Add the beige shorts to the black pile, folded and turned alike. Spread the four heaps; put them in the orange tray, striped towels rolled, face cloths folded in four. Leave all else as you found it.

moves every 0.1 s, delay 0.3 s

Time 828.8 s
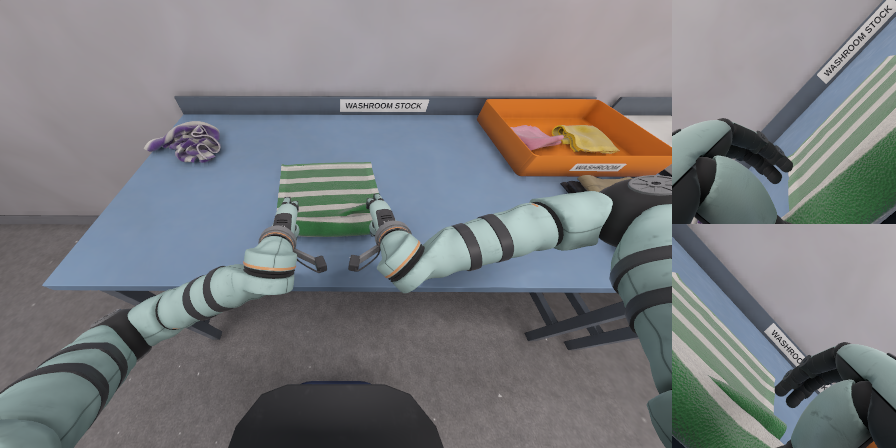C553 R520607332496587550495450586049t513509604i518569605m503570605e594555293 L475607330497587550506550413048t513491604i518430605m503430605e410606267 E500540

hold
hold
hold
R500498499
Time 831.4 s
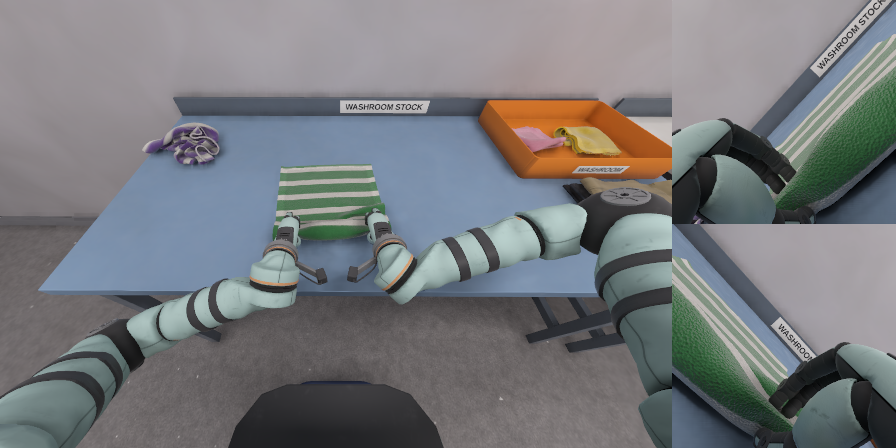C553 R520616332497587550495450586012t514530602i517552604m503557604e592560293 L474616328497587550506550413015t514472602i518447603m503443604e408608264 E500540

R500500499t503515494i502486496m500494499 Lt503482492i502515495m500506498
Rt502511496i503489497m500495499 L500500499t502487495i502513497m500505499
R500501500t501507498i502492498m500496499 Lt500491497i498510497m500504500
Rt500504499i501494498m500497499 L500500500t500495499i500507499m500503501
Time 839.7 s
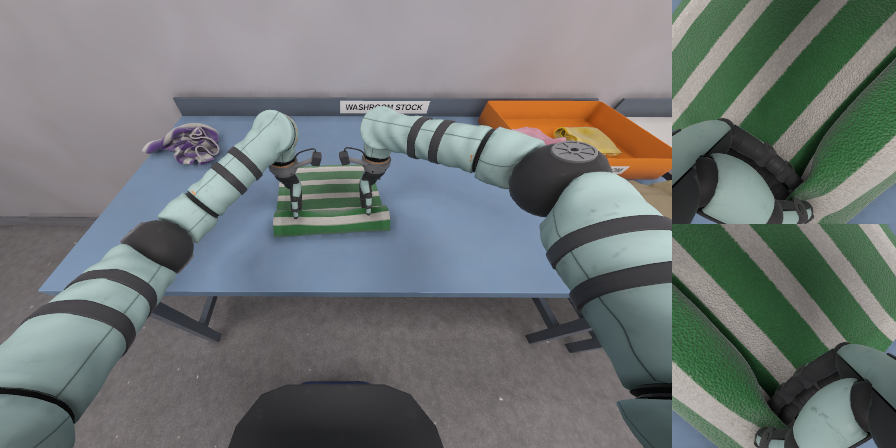C553 R519613344505574433495567574013t512527604i517552605m504552605e568549301 L474613341504574433505433426008t513472605i518451605m503451605e429579294 E500540

R500498500502500500500t500491501i501510501m500510501 L500498500502500500500t499509500i500490501m500489501
R500498501504500500500t500482501i500518501m500518501 L500497500504500500500t499519500i500480501m500481501
R500497500506500501500t500481500i500519500m500517500 L500497500506500501500t500521500i500478500m501478500
R500496500508500501500m500513499 L500497500508500501500
R500496501509500501500 L500496500509500500500
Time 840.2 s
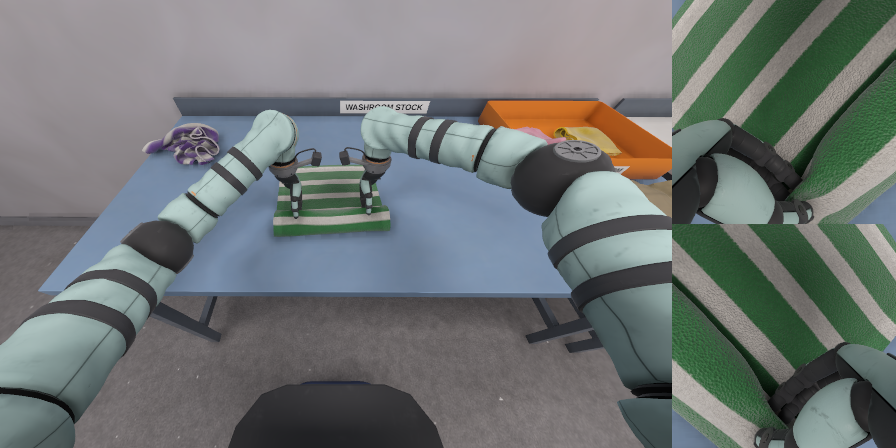C553 R520612345505575434495566575017t512525604i517554605m504554605e568549301 L474613342504575434505434425011t513473605i518449606m503449605e429579294 E500540

R500496501510500501500m500503500 L499495501510500500500
R500496502511500501500 L499495502511500501500
R500495502512500500500 L500495502512500501500
R500495501513501500500 L500494501513500501500
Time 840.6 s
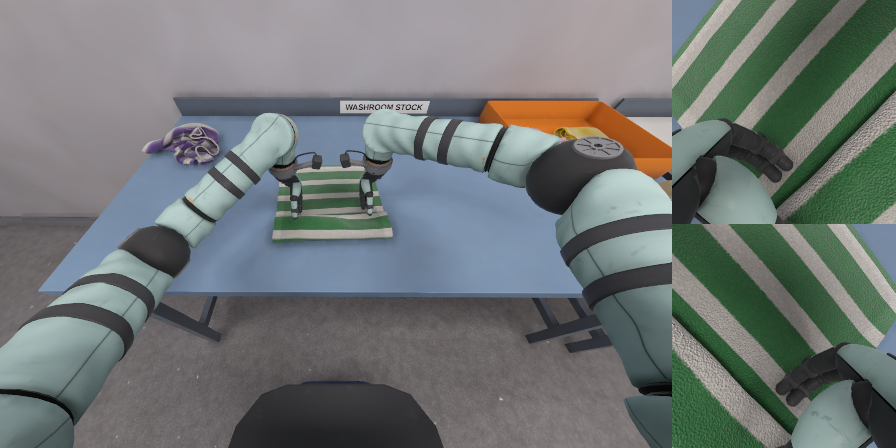C553 R519612346504582443494557582053t512507605i518572606m504572605e572547300 L474612343504582444505443418052t513493605i518428606m504428605e426581293 E500540

R500494501513500501500 L500493501513500501500
R500493500514500501500 L500493500513500501500
R500492499515500501500 L500493499514500501500e495512493
R500491498514500501500e510494496 L500491498515500501500
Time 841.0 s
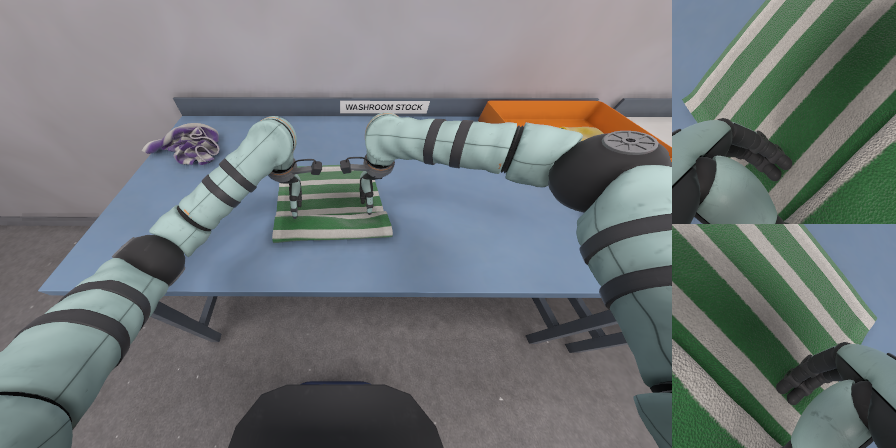C553 R519611348503591459495541591054t512506604i517573605m504573605e578545299 L473611345503592460506460409054t513494605i518427606m504427605e423584290 E500540

R500492497512500501500e507494497 L500492497513500500500
R500493496510500501500 L500493495510500500500
R500494495509500501500 L500494495509500501500
R501494496508500500500 L500494496508500501500
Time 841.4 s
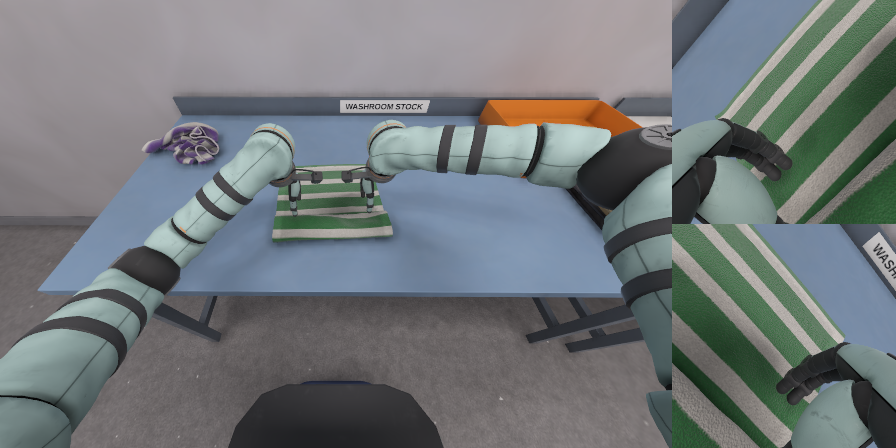C553 R519608348502598480494520598054t512506604i517573605m504573605e583542297 L473608346501598481506481402054t513494605i518427606m504427605e420588287 E500540

R501496497505500500500 L500496497505500500500
hold
L500498499
hold
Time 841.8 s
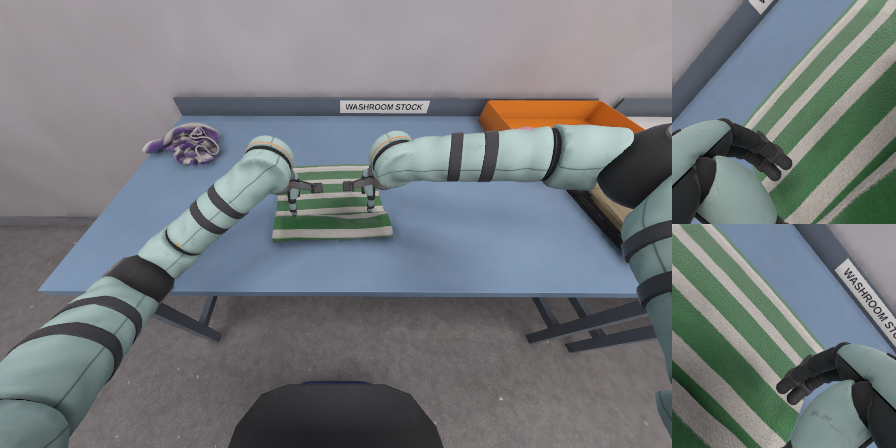C553 R519606348501600495494505600054t512506604i517573605m504573605e586540296 L473606345500600495506495400054t513494605i518427606m504427605e418591285 E500540

R500498498501500500500t500501500i500498500m500498500 L500498498t500498500i500501500m500502500
R500498493505500500500t500505500m500499500 L501498493505500501500t500496500m500501500
R501498488510500500500t500501500m500498500 L501498488510500501500t500491500i500504500m500503500
R501498486512500501500 L501497486512500501500t500499500i500500499m500501500
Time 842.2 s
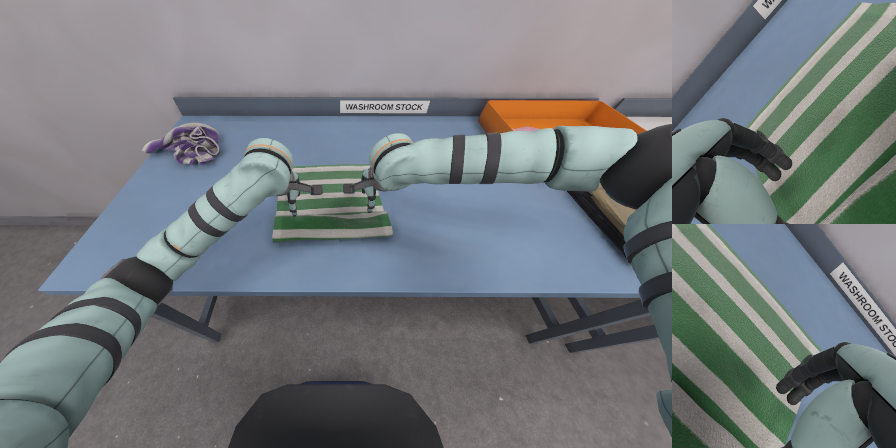C553 R519605348500600496494504600054t512506604i517573605m504573605e587540296 L473605345501600497506497400054t513494605i518427606m504427605e417591285 E500540

R501498486512500501500 L501498486512500501500t500502500i500501500
R500498487512500501500 L501498486512500500500i500499500
R500499486512500501500 L501499486512500501500
R501501484513500500500 L500501484513499501500
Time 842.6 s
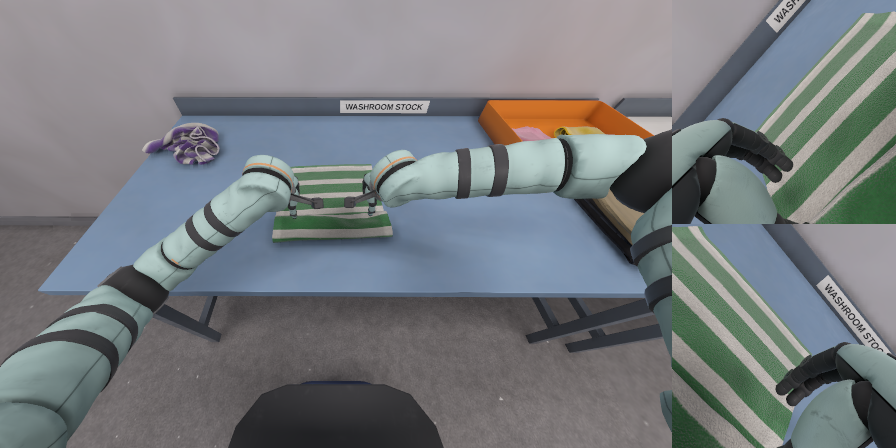C553 R520605344500600509494491599051t512508604i517571605m504571605e590541295 L474605341499600509506509401046t513488605i518430606m504429605e415594282 E500540

R502504482515500500500 L501503482515499501500
R501504480516500501500e501518500 L501504481515500501500
R501505481515500501500 L501505481515500501500
R500511485511500501500 L501511485511500501500
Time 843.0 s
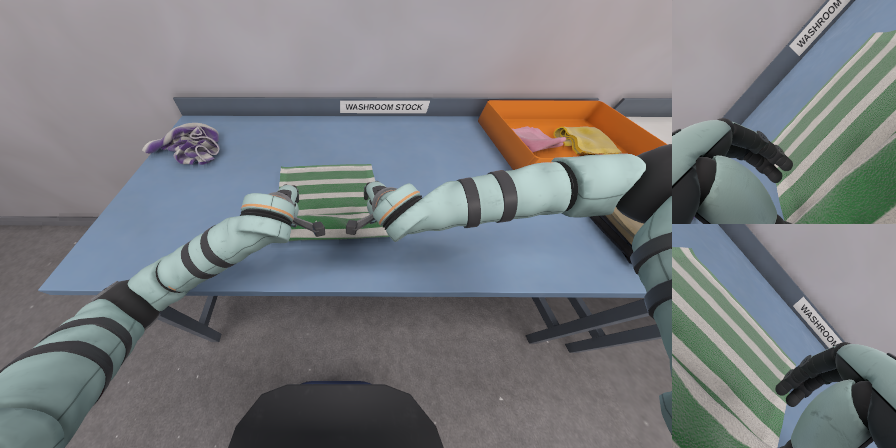C553 R520605339499596528494472596051t512508604i517571605m504571605e592545294 L474605336498596528507528404051t513492605i518429605m504429605e411598276 E500540

R500517491506500500500 L501517491506501501500e492501493
R500519497 L500518497e494498497
R500516500501500500500 L500515501e496499499
R500508500 L500508501e499499500
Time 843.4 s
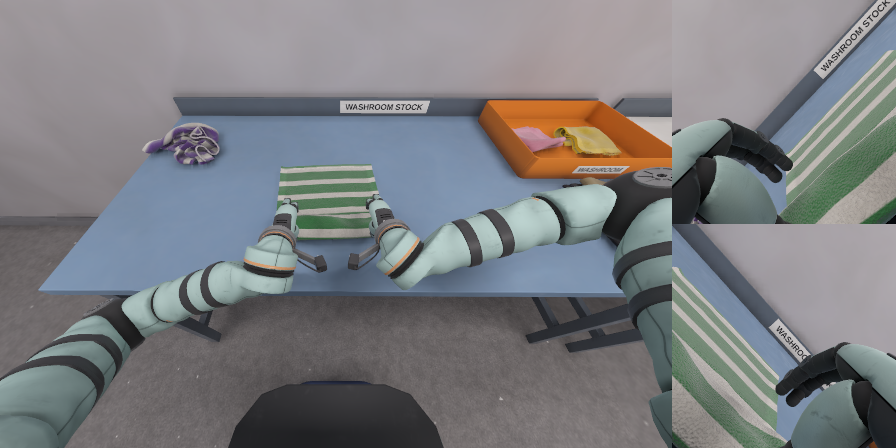C553 R520608332497588548494452588051t512508604i517571605m504571605e593554294 L474608329497588548506548413051t513492605i518429606m504429605e407602270 E500540

Le500499500
R500500500
L500499499
hold
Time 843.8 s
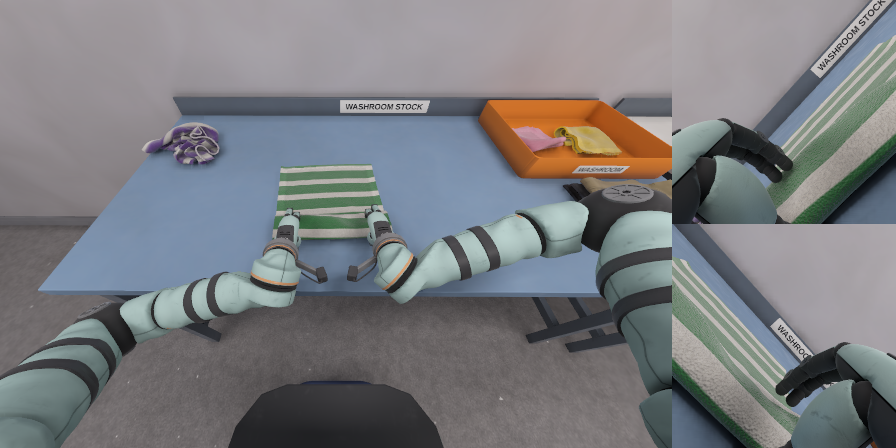C553 R520615332497587550494450586050t512508604i517571605m504571605e592559293 L475615329497587550505550414051t513492605i518429606m504429605e405602269 E500540

Rt501498500
L500499500
L500500500
hold
Rt501497501
R500499500 Lt499501500
Lt499502500
R500500500t501505500i500495500m500494500 L500500501t500495500i500505500m500506500
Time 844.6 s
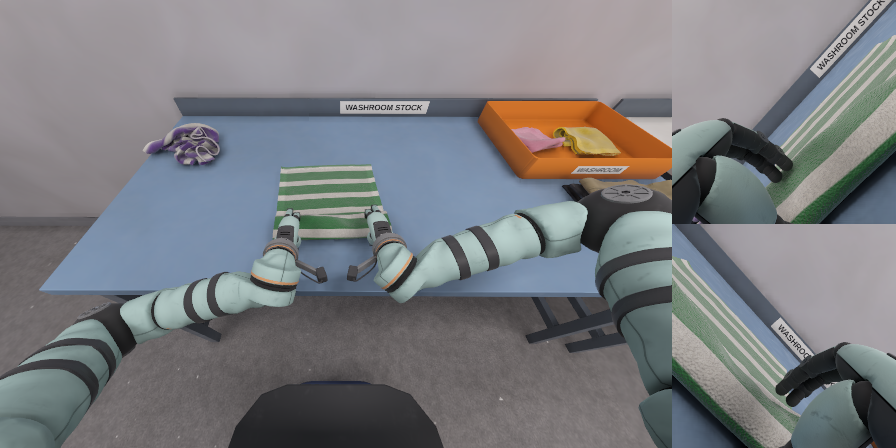C553 R520615332497587550494450587050t512509605i517571605m504571605e591559294 L474615329497587549505550413050t513492605i518429606m504429605e405602269 E500540

R500501501t500509500i500489500m500489500 L500501502t500489500i500511500m500511500
R500502502i500488500m500488500 Lt500488500i500512500m500512500
Rt500510500i500488500m500488500 L500500501t500489500i500512500m500512500
R500499500t500504500i500494500m500494500 L500499500t500495500i500506500m500505500
Rt500505500i500495500m500496500 L500499499t500497500i500505500m500504500
R500499500t500502499 L500499500t500500499i500502500
